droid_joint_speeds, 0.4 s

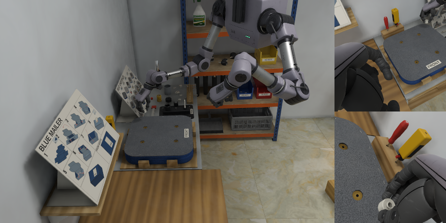R joints 19 4 73 13 -56 -16, 588 -284 178, 0 0 -100, 98 20 0, 16, tips 15 30 125, 22 60 126, 5 62 125, -12 42 56, -28 39 51. L joints 19 43 120 80 -102 9, 432 302 462, -36 -22 -91, -79 58 17, 20, tips 16 -22 108, 23 -71 110, 5 -43 74, -11 -40 66, -27 -38 60. Torso joints 647. Base. Camera 1139 1236 1143, -36 -77 -52, -88 46 -7

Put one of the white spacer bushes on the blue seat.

[0.05, -0.04, -0.07, -0.02, 0.02, -0.02, 0.99, 0.000, 0.000, 0.000, 0.000, 0.000, 0.000, 0.000, 0.000, 0.000, 0.000, 0.000, 0.000, 0.000, 0.000, 0.000, 0.00, 0.00, 0.00, 0.00, 0.00, 0.00, 0.79, 0.000, 0.000, 0.000, 0.000, 0.000, 0.000, 0.000, 0.000, 0.000, 0.000, 0.000, 0.000, 0.000, 0.000, 0.000, 0.000, 0.000, 0.000, 0.000]
